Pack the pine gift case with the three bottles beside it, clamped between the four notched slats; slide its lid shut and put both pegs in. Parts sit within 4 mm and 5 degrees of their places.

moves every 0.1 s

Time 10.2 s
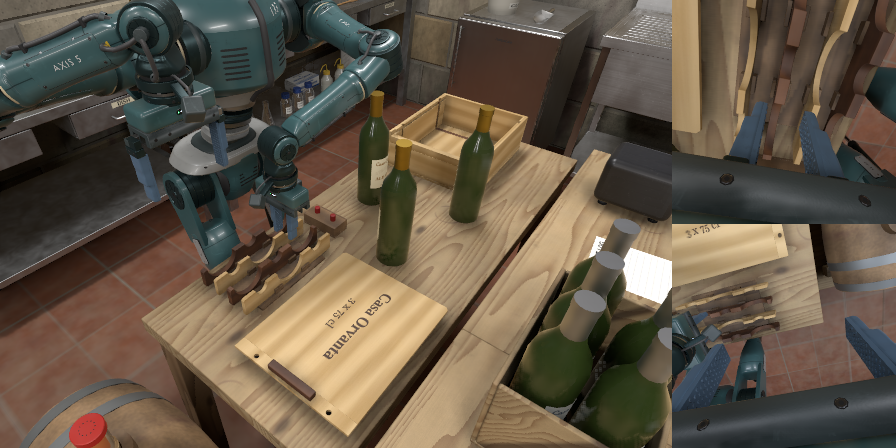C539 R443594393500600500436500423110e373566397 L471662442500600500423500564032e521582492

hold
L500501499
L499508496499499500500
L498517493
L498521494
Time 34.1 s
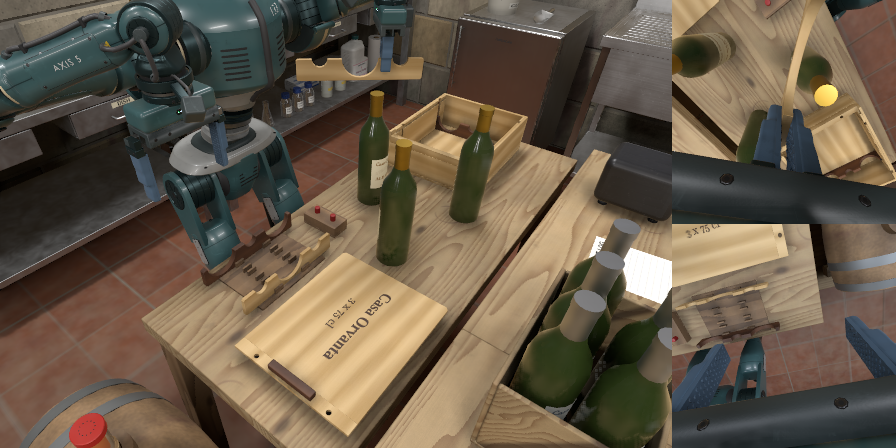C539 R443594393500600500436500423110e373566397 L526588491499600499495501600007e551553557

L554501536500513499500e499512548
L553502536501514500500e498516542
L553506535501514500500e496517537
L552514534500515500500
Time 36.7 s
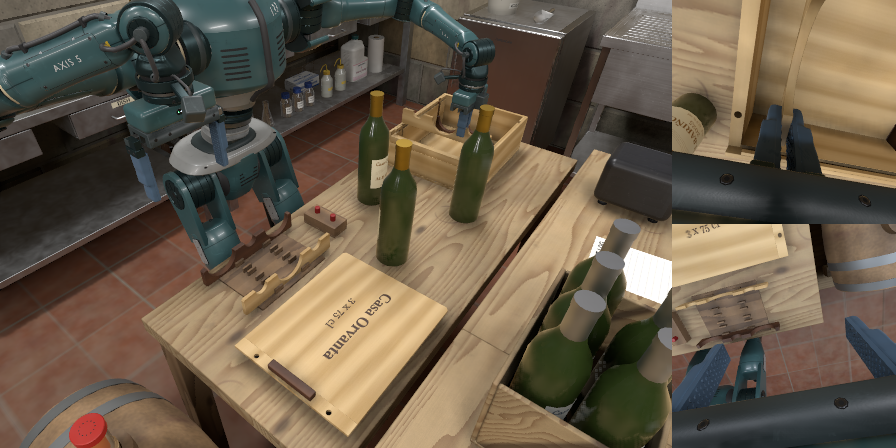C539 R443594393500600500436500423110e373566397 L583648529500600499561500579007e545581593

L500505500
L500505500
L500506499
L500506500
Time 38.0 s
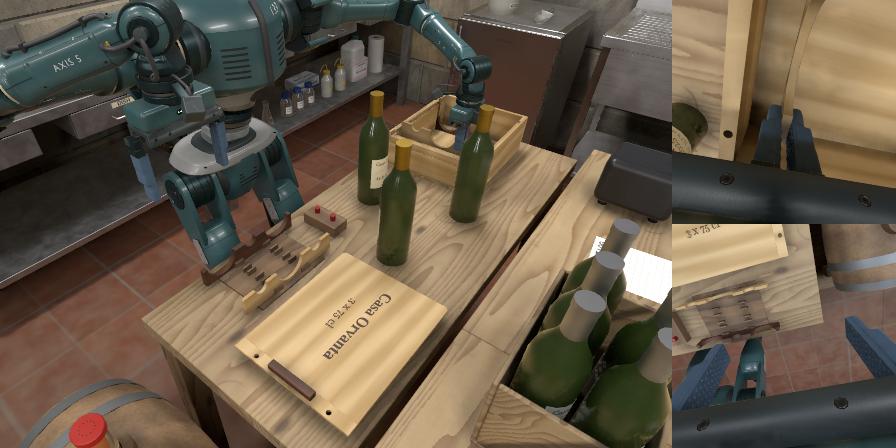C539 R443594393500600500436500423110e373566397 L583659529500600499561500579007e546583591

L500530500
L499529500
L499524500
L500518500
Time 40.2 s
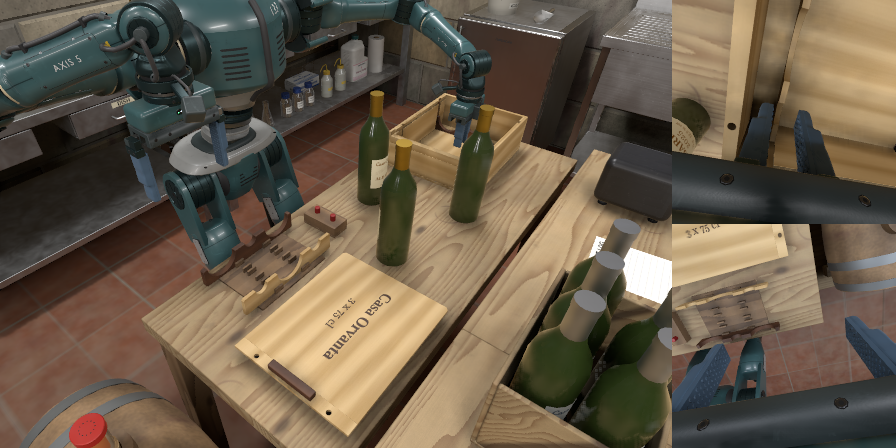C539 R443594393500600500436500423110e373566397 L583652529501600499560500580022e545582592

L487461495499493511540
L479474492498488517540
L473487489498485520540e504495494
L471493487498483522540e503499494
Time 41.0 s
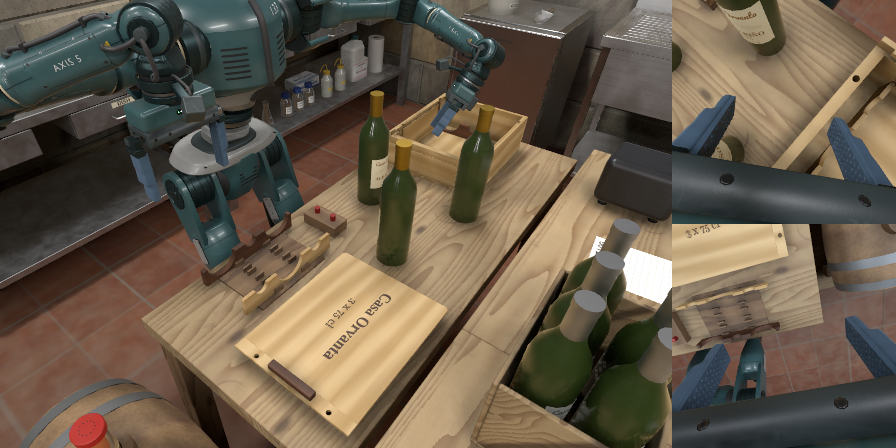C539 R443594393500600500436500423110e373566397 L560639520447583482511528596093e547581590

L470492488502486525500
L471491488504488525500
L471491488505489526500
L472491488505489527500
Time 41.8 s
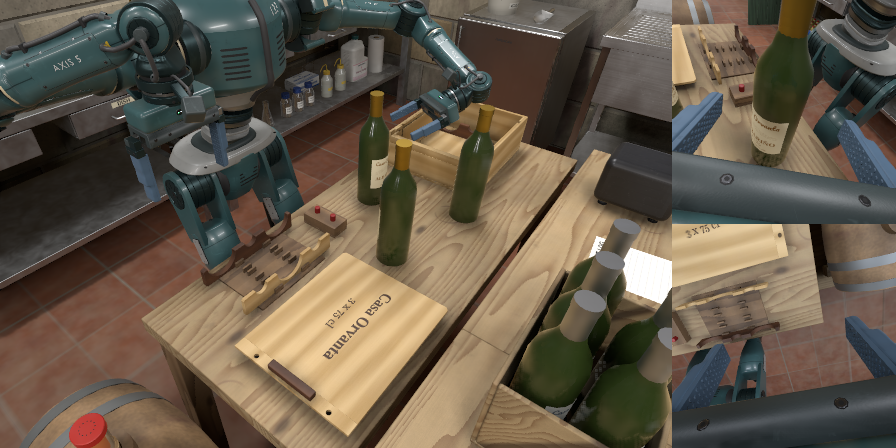C539 R443594393500600500436500423110e373566397 L538632510411533467467504594110e547589587

L490496495502496511500e501501498
L494497497501498506500
L498498498500499502500
L500500500
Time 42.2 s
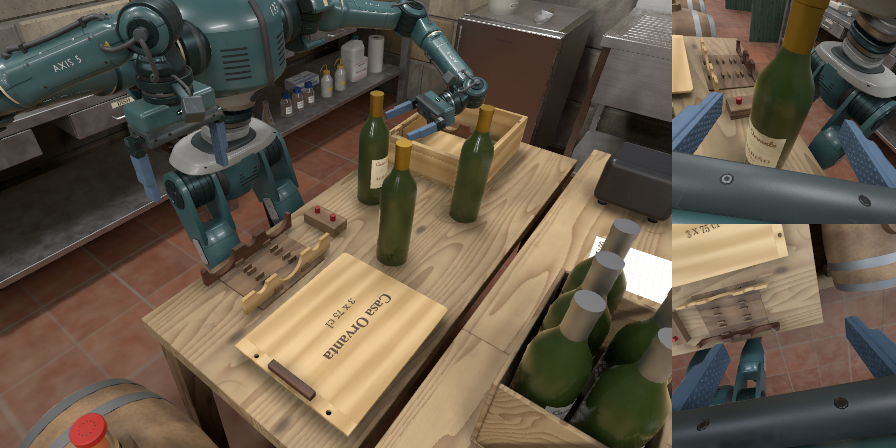C539 R443594393500600500436500423110e373566397 L536631509410526465464500593110e547589587

hold
hold
L499510500
L498520499
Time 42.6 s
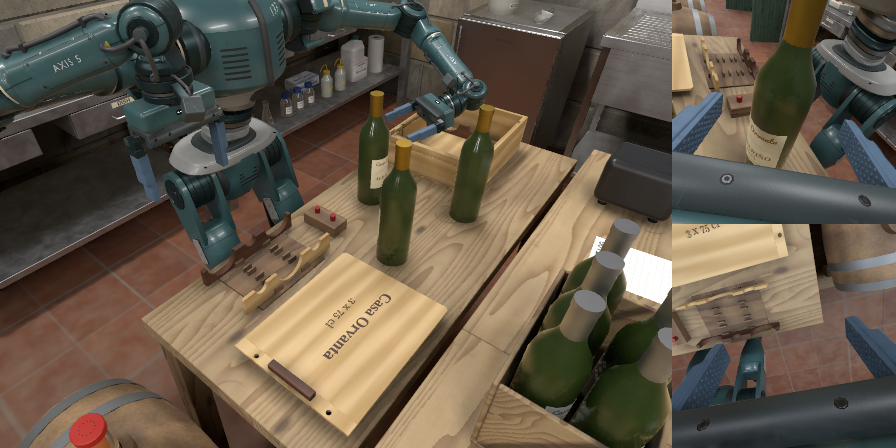C539 R443594393500600500436500423110e373566397 L536634509410526465464500593110e547589587

L493529498
L488533496
L482532493
L479528491
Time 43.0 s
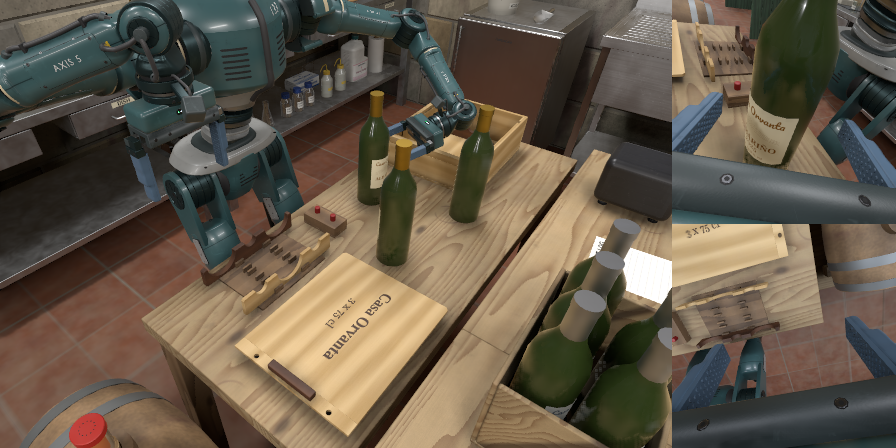C539 R443594393500600500436500423110e373566397 L530648507410526465464501593110e547595583

L479522492
L481516493
L483510493
L486505494
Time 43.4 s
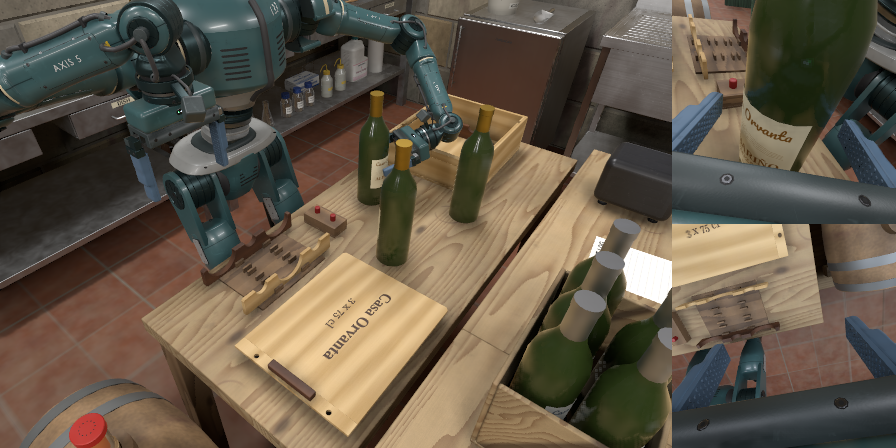C539 R443594393500600500436500423110e373566397 L522654504410526465464501593110e547599582

L492502497
L497501499
hold
L500500500500500500460
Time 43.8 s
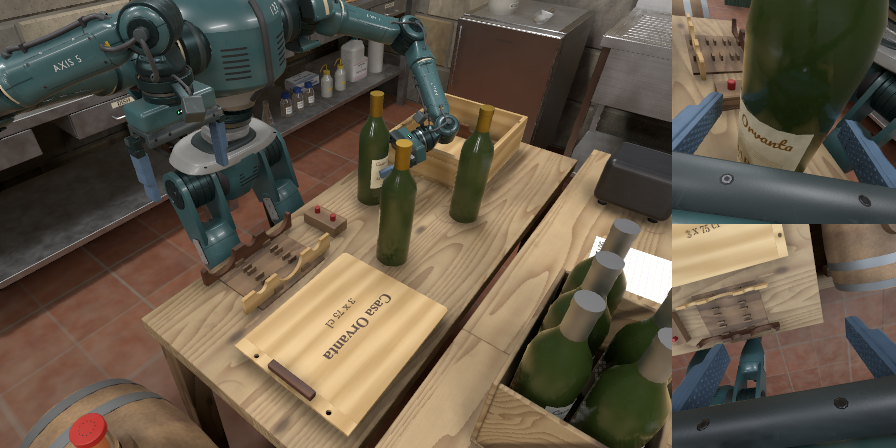C539 R443594393500600500436500423110e373566397 L520654503410526465464500593109e547599581

L500500500500500500460
L500500500500500500460
L501500500500500500460
L501500500500500500460
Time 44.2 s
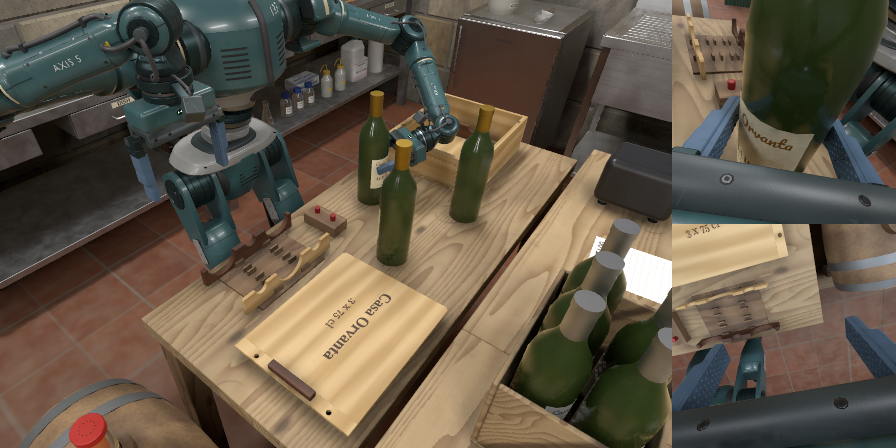C539 R443594393500600500436500423110e373566397 L521654503410526465464500593075e547599581

L500499500500500500460
L500499500500500500490
L500499500500500500490
L500499500500500500490
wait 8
L500488500e502492502
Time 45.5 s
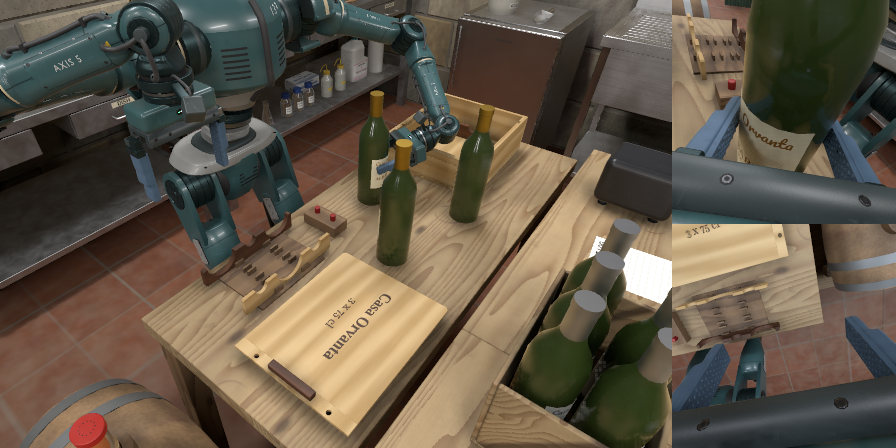C539 R443594393500600500436500423110e373566397 L521654503410526465464500593074e547599581

L500478500
L500468499
L500466501501501501500
L500466501503502500500
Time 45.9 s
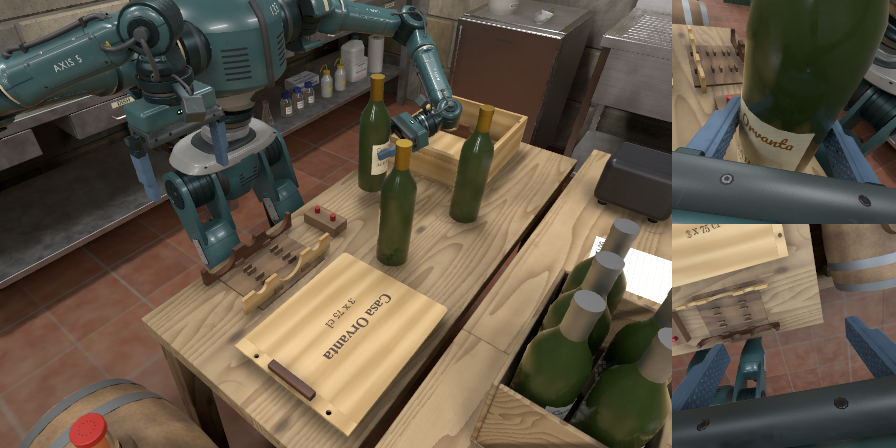C539 R443594393500600500436500423110e373566397 L521642503410528466464498593074e547594585

L501468502506502498500
L503468505511504497500
L506467509515505495500
L512468515517505493500
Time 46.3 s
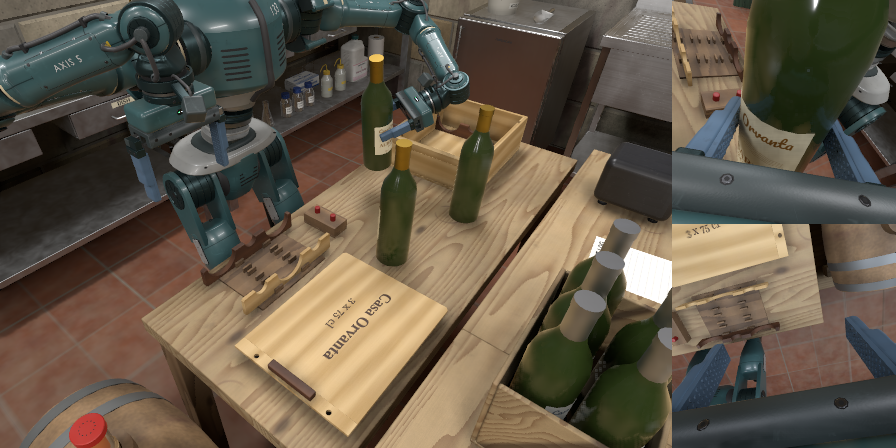C539 R443594393500600500436500423110e373566397 L522629506411540478469483594074e548587587

L518472523519505492500e501479503
L526481532519505491500e500483503
L531489539519504490500e498487506
L535496544519503489500e497489508
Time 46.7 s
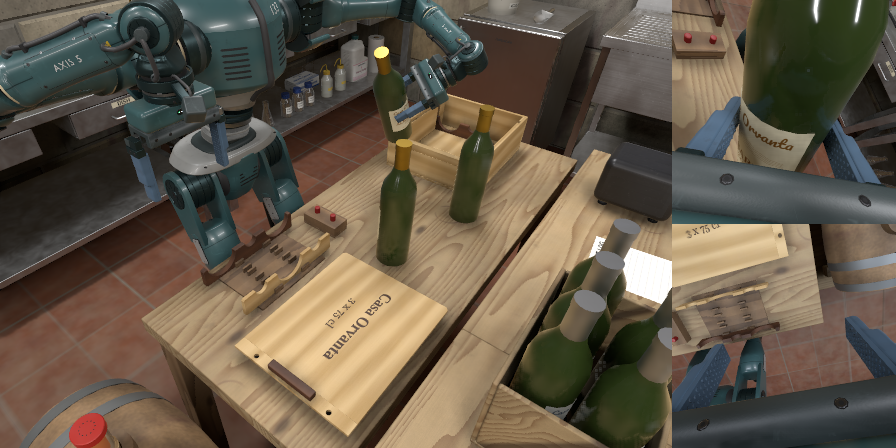C539 R443594393500600500436500423110e373566397 L532623519417556496471463588074e547580589

L538499547520503488500
L539500548520503488500
Re500500500 L538500546519503488500e498491503
L534500541517503490500e500482498
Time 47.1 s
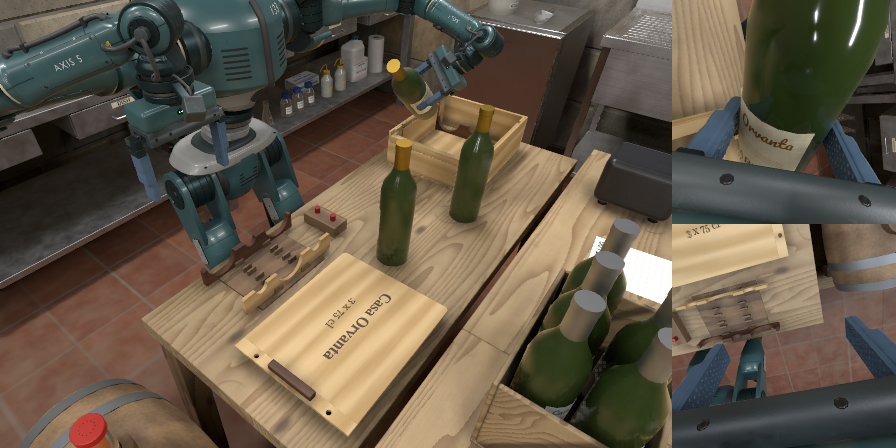C539 R444594393500600500436500423110e373566397 L550624541431570520465444575074e546576591

L529499535515503492500e501476495
L528499534514503492500e500474495
L532502539515503489500e500479495
L537505544517503487500e500486496
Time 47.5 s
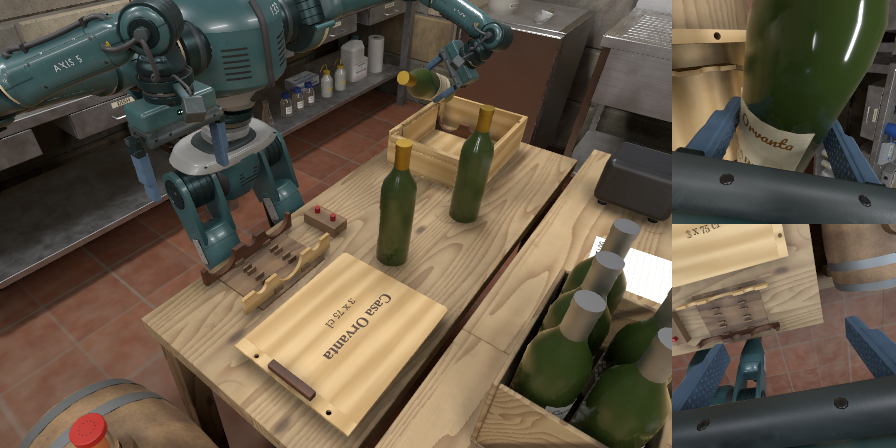C539 R443594393500600500436500423110e373566397 L563625556443573537458435563074e546566590

L538511546518502485500e500495498
L538515545517502484500e501502499
L534519540515502484500e500508502
L528521533512502487500
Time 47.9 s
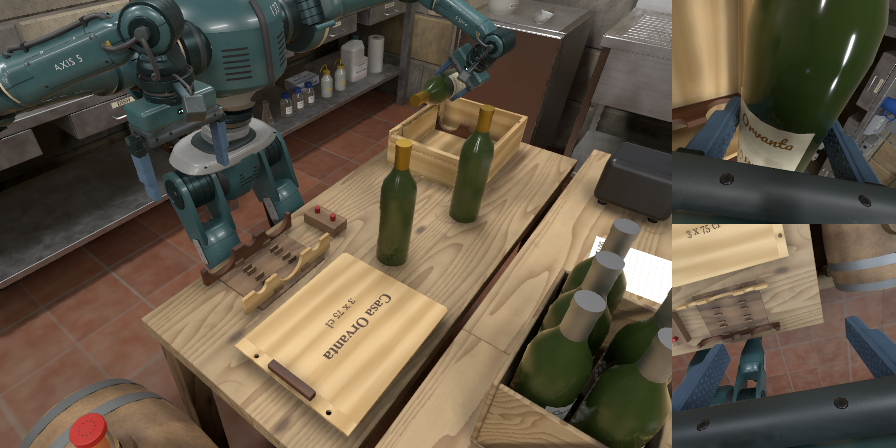C539 R444594393500600500436500423110e373566397 L578633574462574555443434549074e546567590

L517521521508501492500
L507519509e503510496
L502510502502501499500e502509498
L500502500
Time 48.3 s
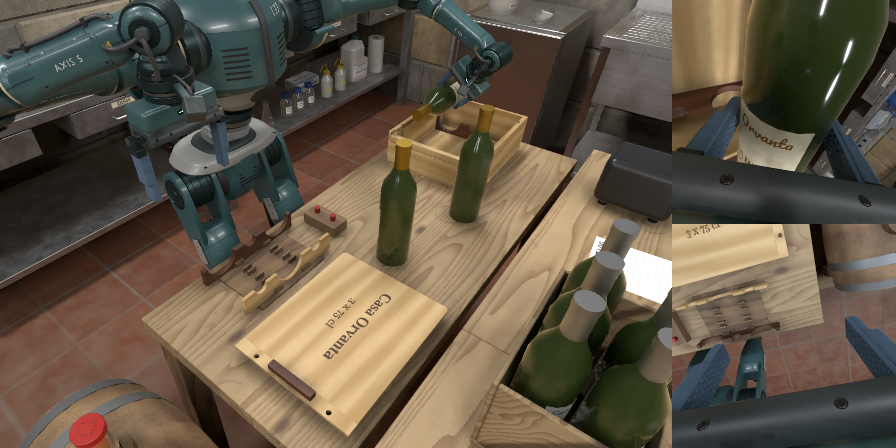C539 R444594393500600500436500423110e373566397 L582641578466573559440435547074e547571590

hold
hold
L500507501
L500518502501500501500
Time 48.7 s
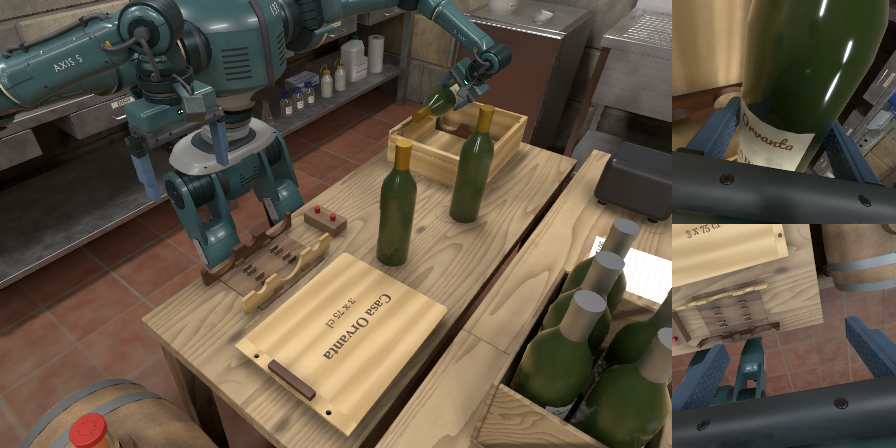C539 R443594393500600500436500423110e373566397 L582644578466573559440435547074e547572589

L499526502
L499527501e504514494
L498527501e503514493
L497526501
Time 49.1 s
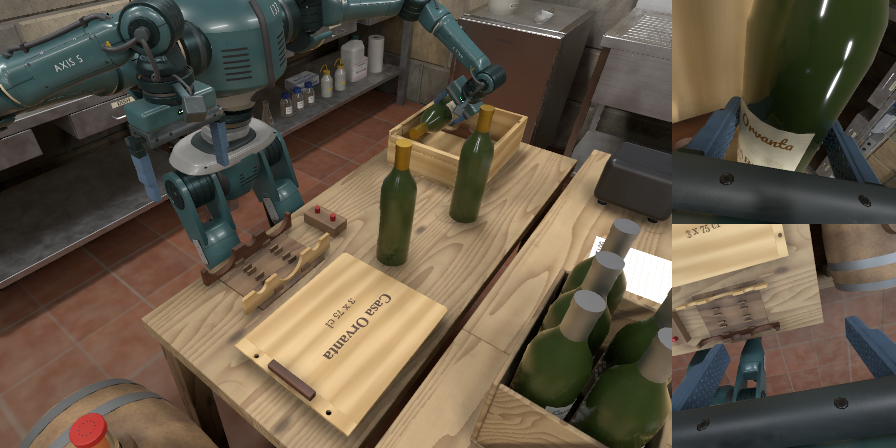C539 R444594393500600500436500423110e373566397 L581657579466573559440434546074e549577586

L497521501
L496516501
L495512502e499511501
L496510502
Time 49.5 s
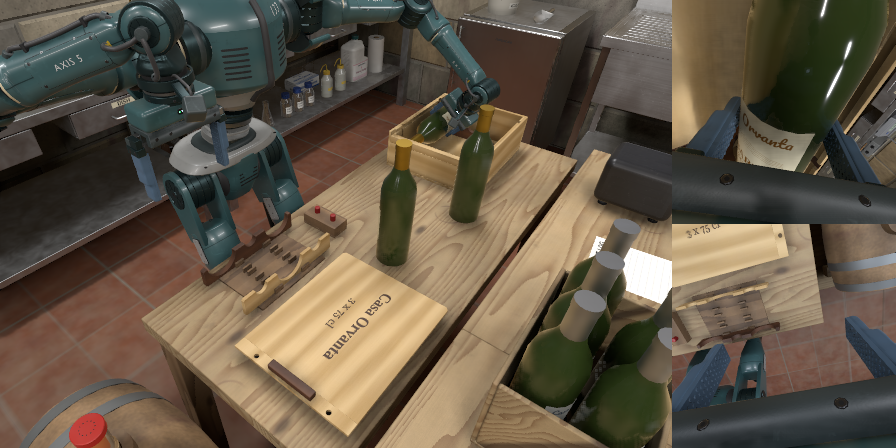C539 R444594393500600500436500423110e373566397 L580665580466573559441434546074e549582584

L497508503
L498507501
L498505500
L498504499
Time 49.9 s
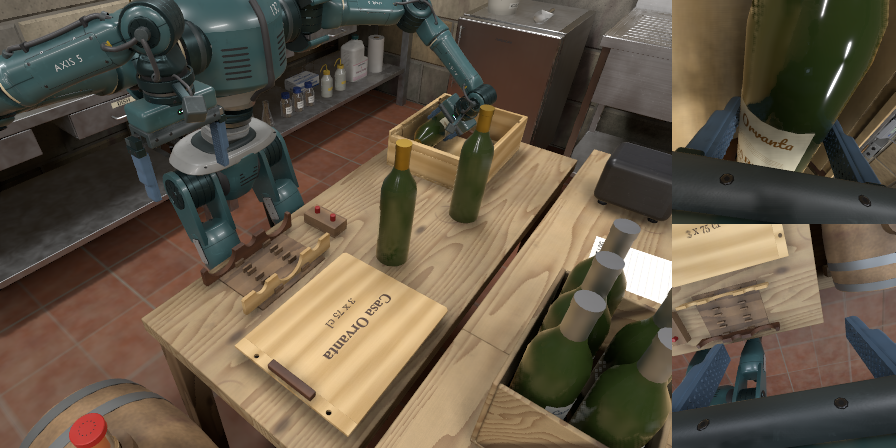C539 R444594393500600500436500423110e373566397 L579670581466573559440434546074e549584584

L499504499
L499503499
L500501499
hold
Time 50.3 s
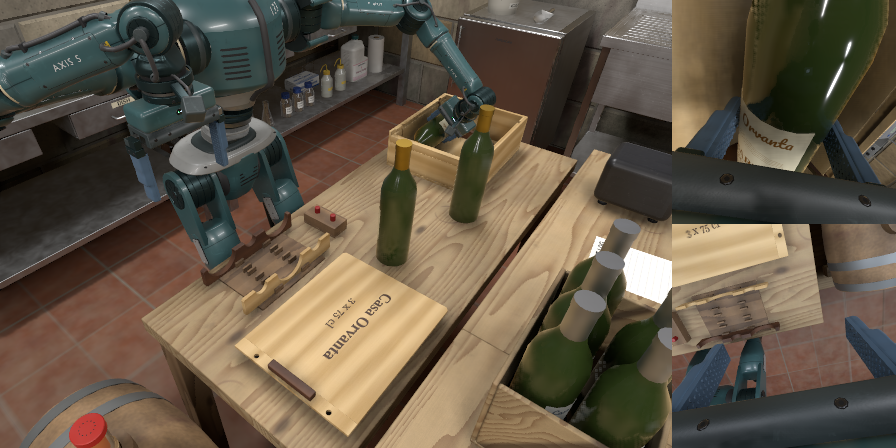C539 R443594393500600500436500423110e373566397 L579671581465573560441434546074e549585583

hold
L501497499
L501497499500500500500
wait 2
L500497499
hold
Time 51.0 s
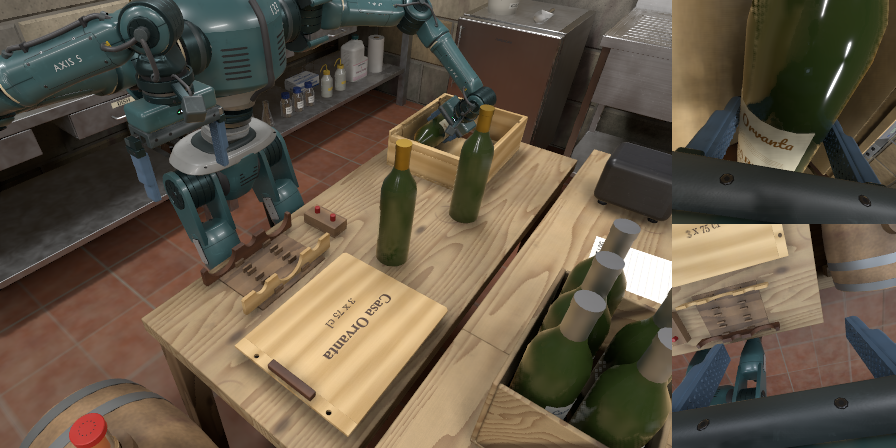C539 R443594393500600500436500423110e373566397 L579671581465573559441434546074e549585583

hold
hold
L500497499501500500510
L500499500500500500504
L500500500500500500503
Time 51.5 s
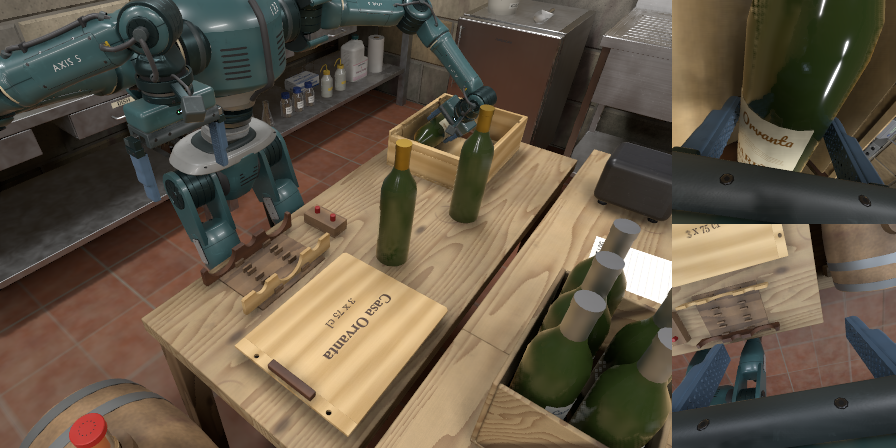C539 R443594393500600500436500423110e373566397 L579671581466573559440434546079e549585583

L500501499
L502500496500500500500
L505494491
L508486487
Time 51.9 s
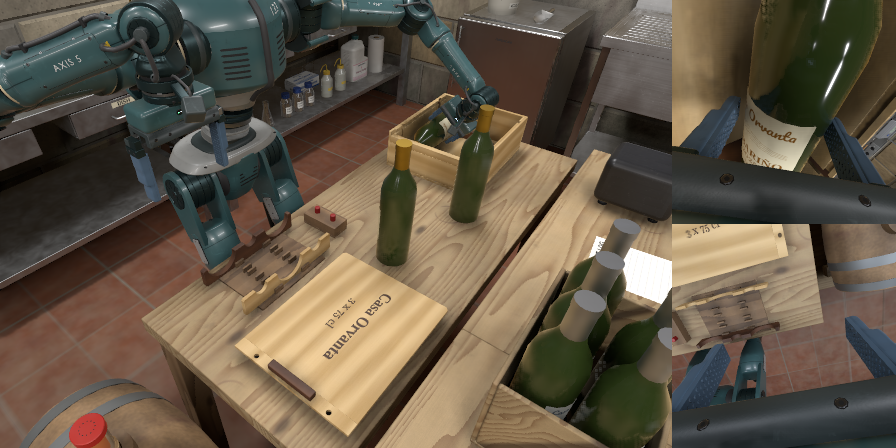C539 R443594393500600500436500423110e373566397 L580669578465573560440434546080e550585581

L511476482
L513466479
L511458481
L507453487500499499530
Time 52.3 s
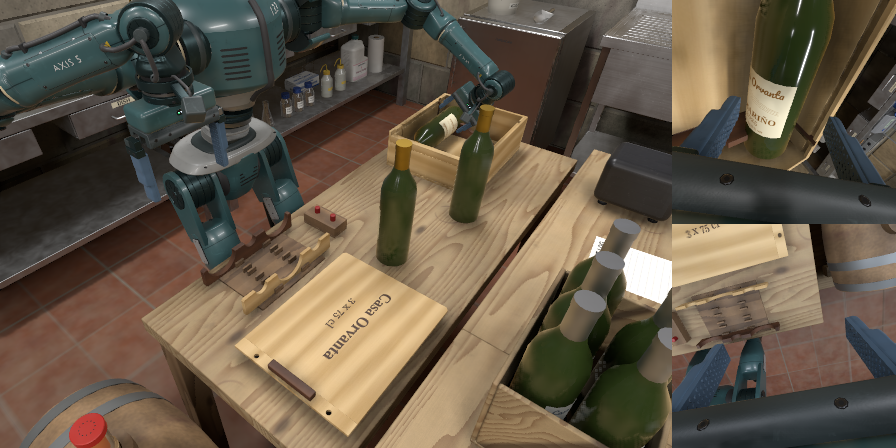C539 R443594393500600500436500423110e373566397 L585654570466573559440434546080e551581579

L503454491500497494500
L501457490501494488500
L500461487501491482500
L499465486502489478500
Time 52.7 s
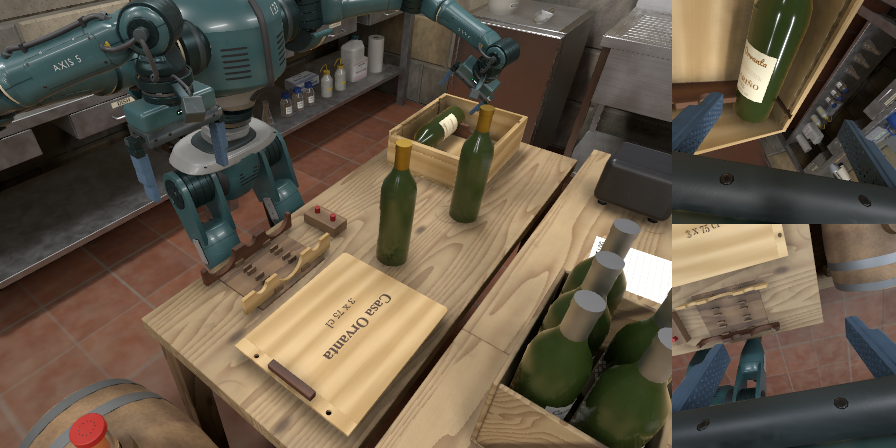C539 R443594393500600500436500423110e373566397 L585635565476579557423449539110e549573585

L498467485502488475500
L499468485502487474500
L499467485501487474500e495489508
L499467485501487474500e496488505
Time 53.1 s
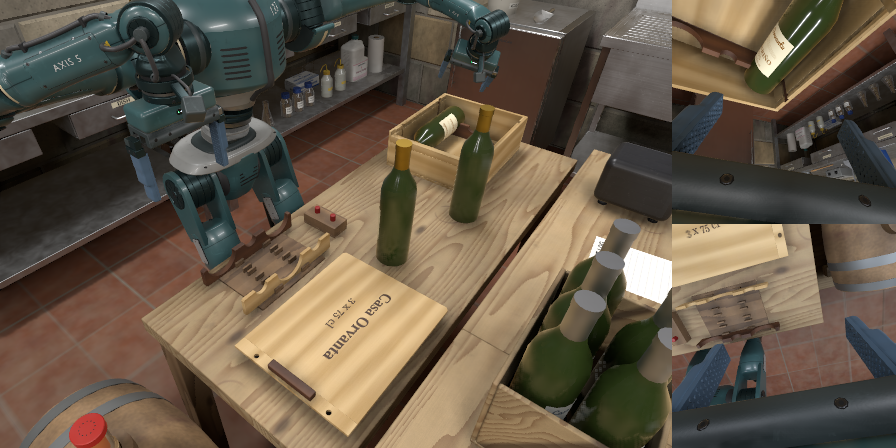C539 R443594393500600500436500423110e373566397 L585621559497583555404482521110e546569591

L498468485501487474500e498486500
L498470483501487474500e498482498
L497474480499487474500e500482493
L495480476497487474500
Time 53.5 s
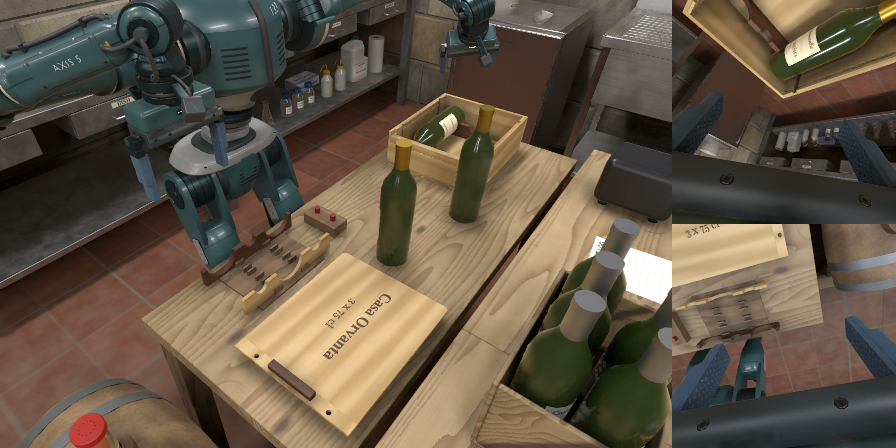C539 R443594393500600500436500423110e373566397 L583609551518581556402521502110e545562590

L494488472494487475500
L493493467492487475500
L492497465491488475500
L491499464490488475500e506487476
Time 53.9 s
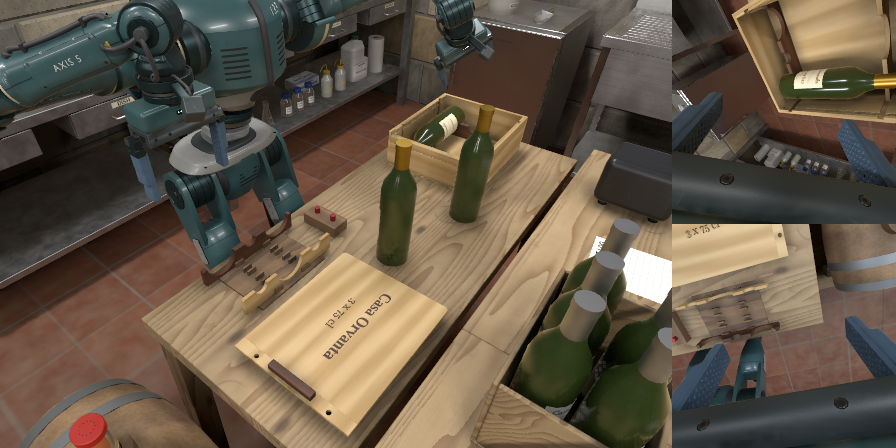C539 R443594393500600500436500423110e373566397 L580606537538577552418554481110e547559584

L491500464488488475500e505484472
L491499464487489476500e505487472
L491499463486490477500e505490471
L491499463484490478500e502486468
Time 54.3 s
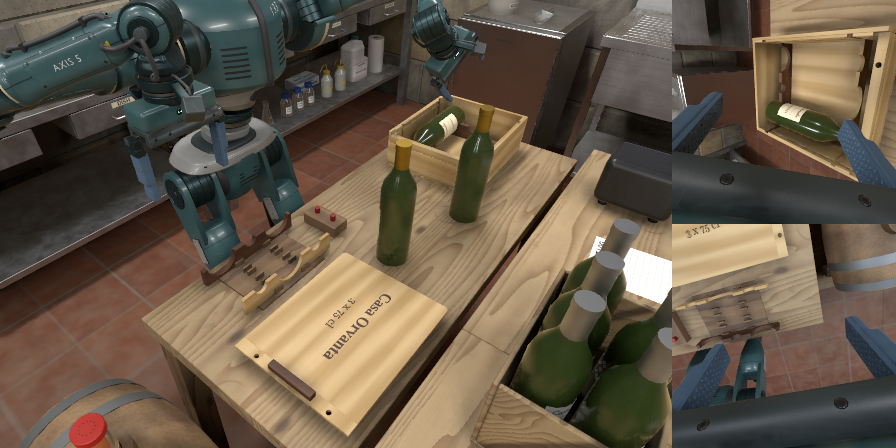C539 R443594393500600500436500423110e373566397 L576606521556569545446572457110e550553571

L491499464483491478500e501488468
L491499464482491478500e501493466
L491503466481492479500e498491463
L493508468480493479500e498494465
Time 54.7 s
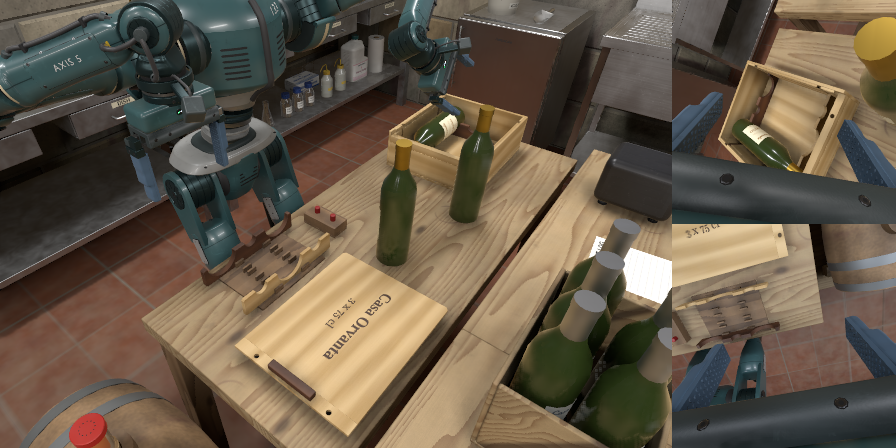C539 R443594393500600500436500423110e373566397 L572606506572559535476569432110e549548556

L494514472479494480500
L494521475477495482500
L495525478477496483500
L495528479476496483500
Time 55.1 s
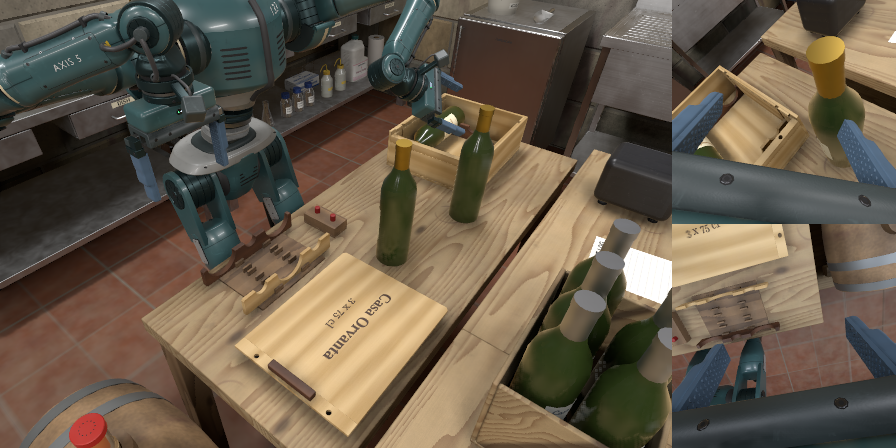C539 R443594393500600500436500423110e373566397 L569615495585547523498546411110e550553544

L495529480476497483500
L496529481476497484500
L496526483478497485500e498527474
L496522485482498487500e494518472
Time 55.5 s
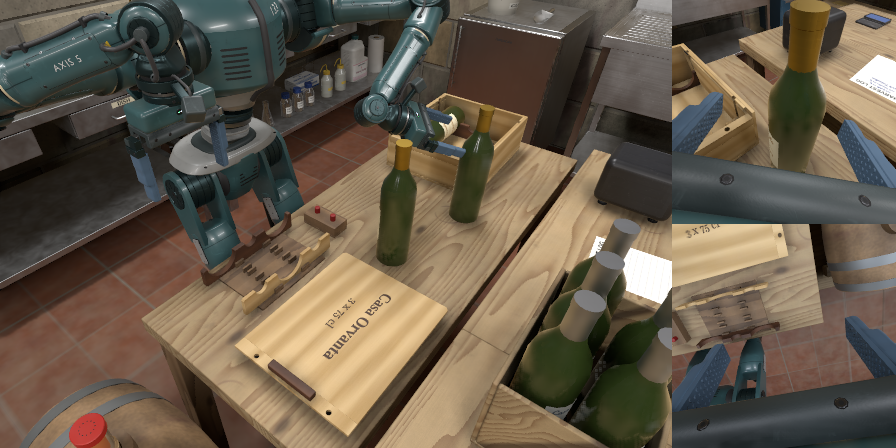C539 R443594393500600500436500423110e373566397 L568627487594533513509513401110e551566533

L496516489486499490500e493510476
L497511492490499494500
L499507496494499497500
L500503499498500499500
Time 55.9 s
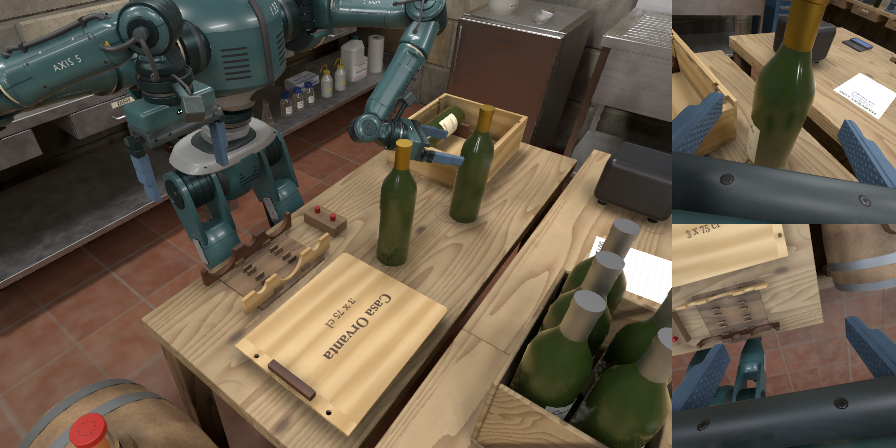C539 R443594393500600500436500423110e373566397 L567632484596526511511500401110e548570525

hold
hold
L501509500
L502519500
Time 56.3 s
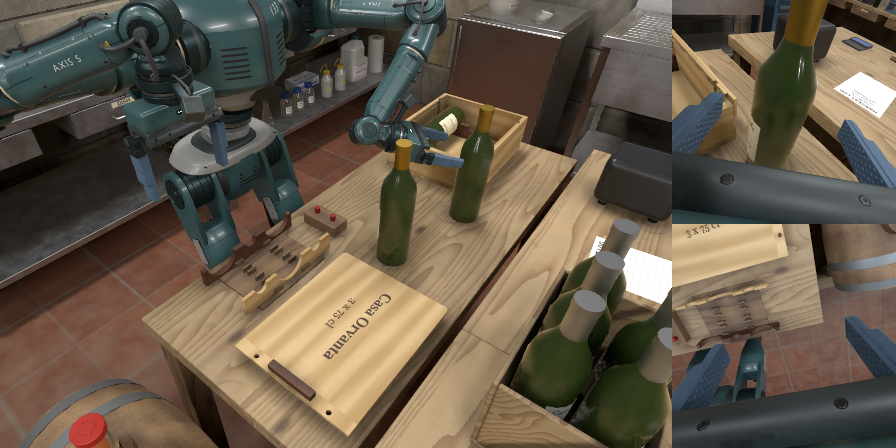C539 R443594393500600500436500423110e373566397 L567634484596526510511500401110e548571525

L507528500
L513532501
L518531502
L522528503500500500500
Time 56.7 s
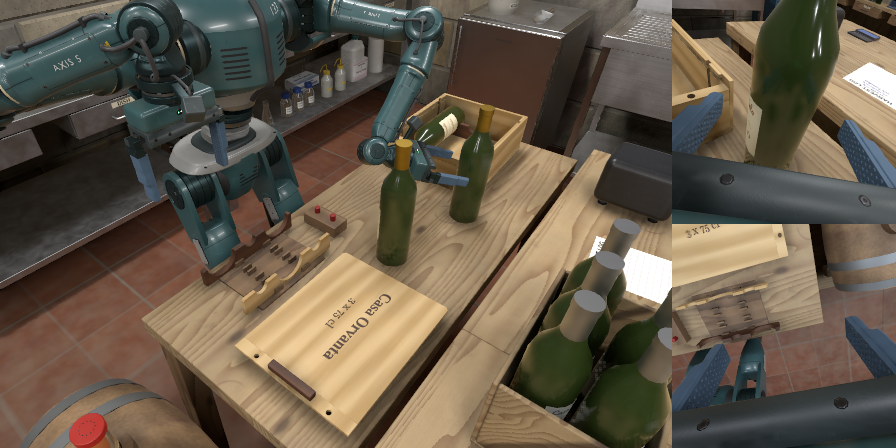C539 R443594393500600500436500423110e373566397 L573647485596526511511500401110e548579524

L522521503
L520514502
L517509502
L515506502
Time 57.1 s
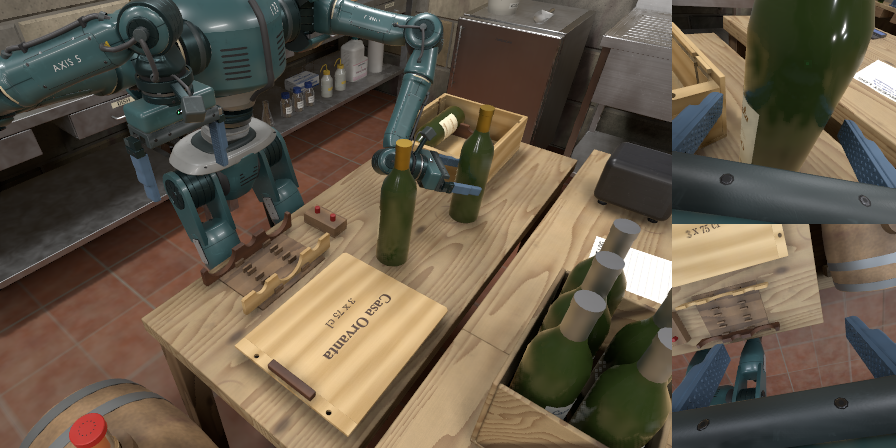C539 R443594393500600500436500423110e373566397 L582653486596526511511500401110e549583526

L508503501
hold
L500500500
L500500500500500500460
L500499500500500500460
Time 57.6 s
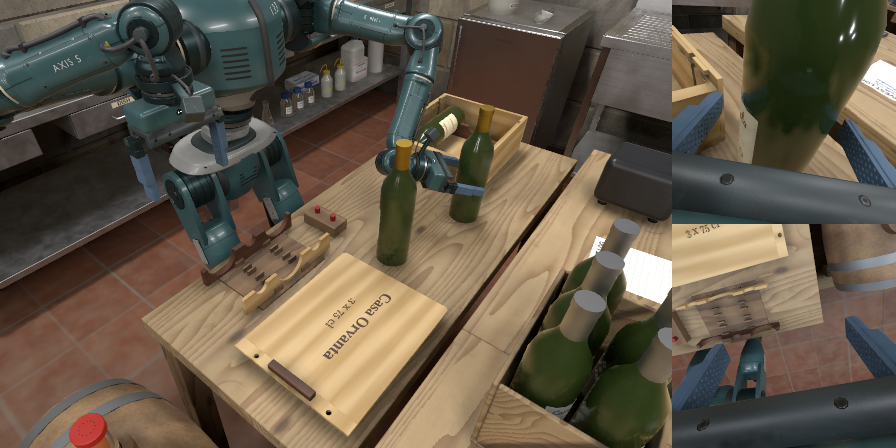C539 R443594393500600500436500423110e373566397 L583653486596526511511500401107e549583527

L500500500500500500460
L500500500500500500460e499498497
L500500500500500500460
L500499499500500500460
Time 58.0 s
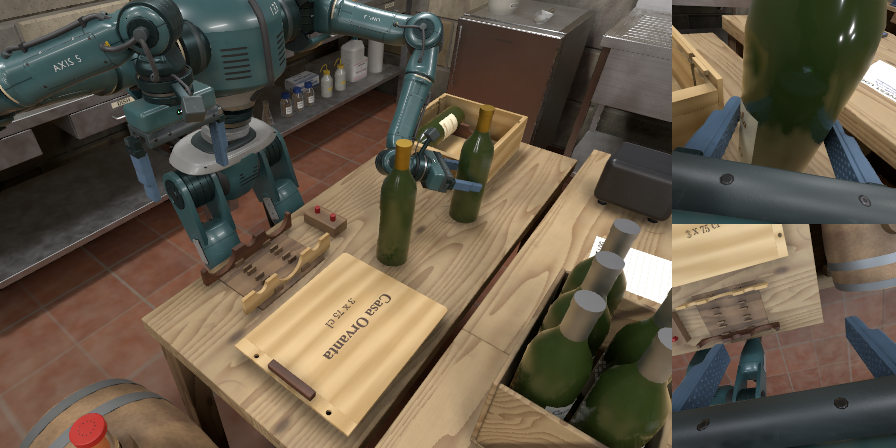C539 R443594393500600500436500423110e373566397 L583653486596526511511500401075e549583526

L500500500500500500490
L500500500500500500490
L500500500500500500490
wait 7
L500501500
hold
hold
L500491500
L500480500
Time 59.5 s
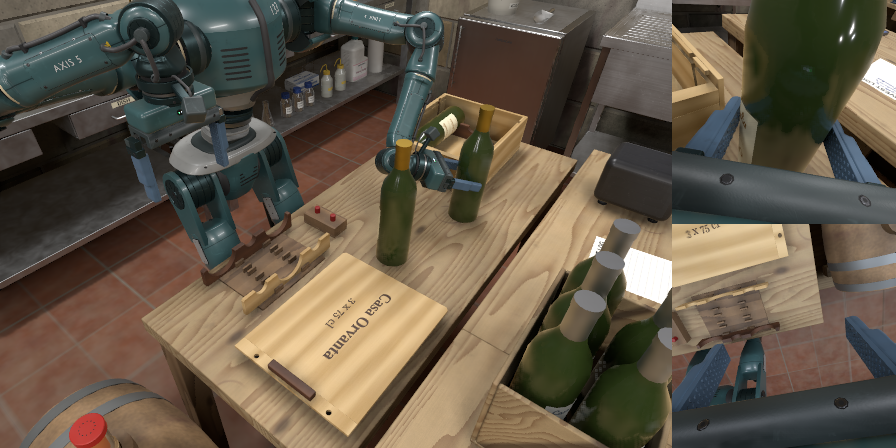C539 R444595393500600500436500423110e373566397 L583652486596527510511501401075e549582526

L501469499
L500464499501501498500
L501457503506503500500
L503451507510506502500e502457518
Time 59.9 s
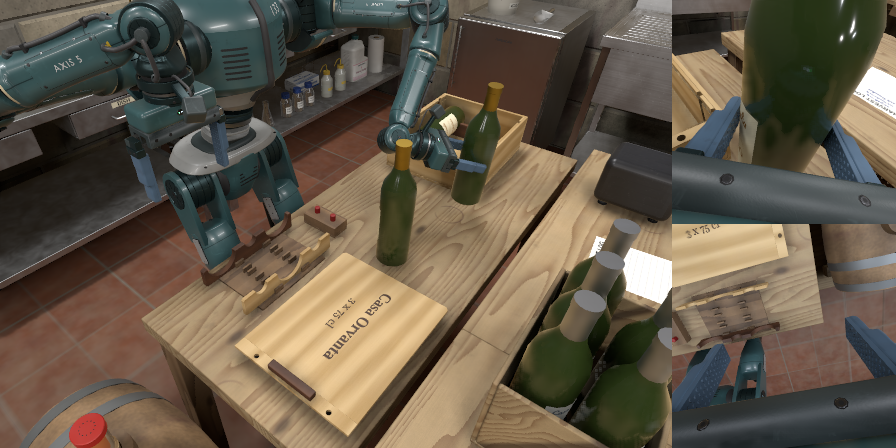C539 R444594393500600500436500423110e373566397 L583637487595529509507507401075e551572531

L505445510514508504500e500449526
L505443512518510505500e497449534
L505440513518511505500e496459544
L504441513518511505500e497474553
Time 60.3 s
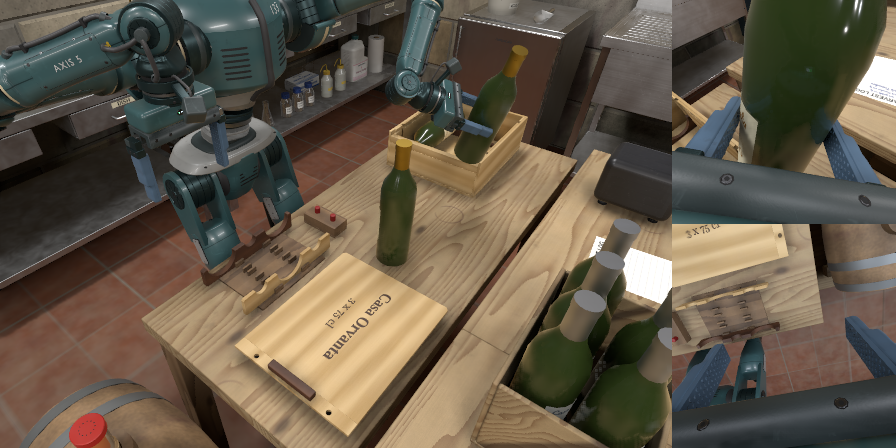C539 R444594393500600500436500423110e373566397 L585617491593535504493530405075e550552546

L505441513518511505500e495484553
L506443515518511505500e492488550
L507449519518512505500e491495551
L509456525518513504500e491505552
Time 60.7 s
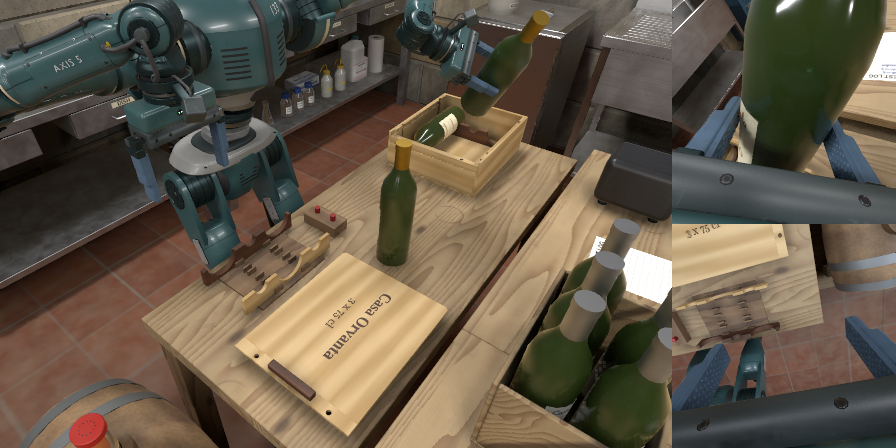C539 R443594393500600500436500423110e373566397 L588593500589545499471556422075e548547569

L512467532518513504500e490513553
L514475538517513504500e487521552
L516484544517514504500e484530553
L517492549517514503500e480534552
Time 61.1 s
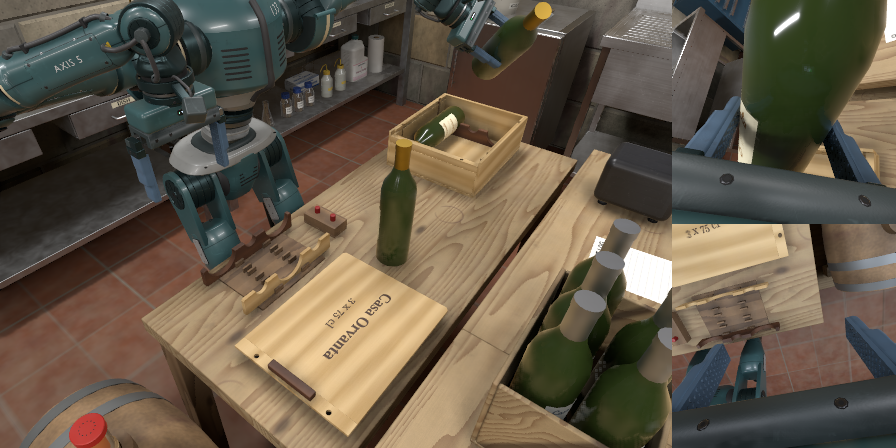C539 R444594393500600500436500423110e373566397 L595585517585553494453570447075e542556592

L518499550517515503500e477536547
L517505548517515504500e477538539
L515512544517515504500
L513519538516515503500
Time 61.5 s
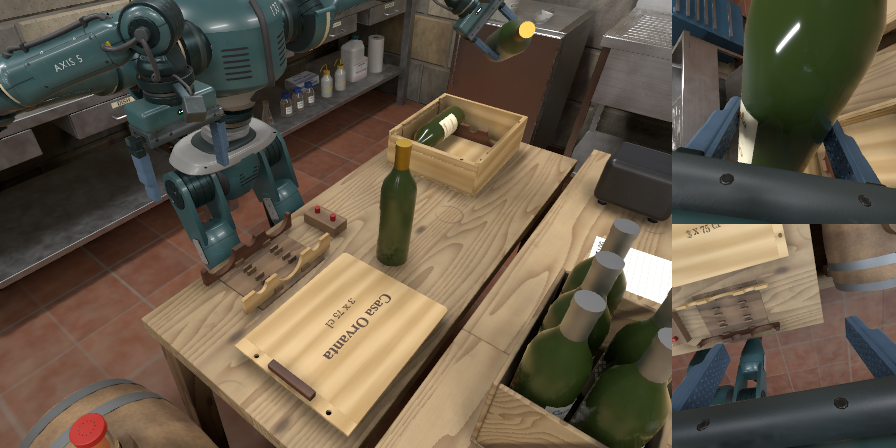C539 R444594393500600500436500423110e373566397 L603590538579560490439577478075e533572610

L510529531516516502500
L508537526516517502500
L505546521515517503500
L503551517514517503500
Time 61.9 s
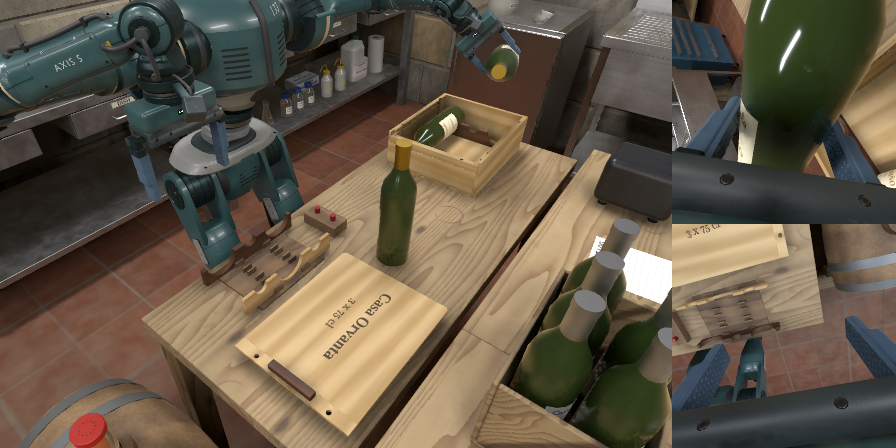C539 R444594393500600500436500423110e373566397 L608609548573566484435575512075e524582617

L502553515514517502500
L502552515514517502500e493499505
L502547513513515502500e499494501
L501541510510511501500e503492499
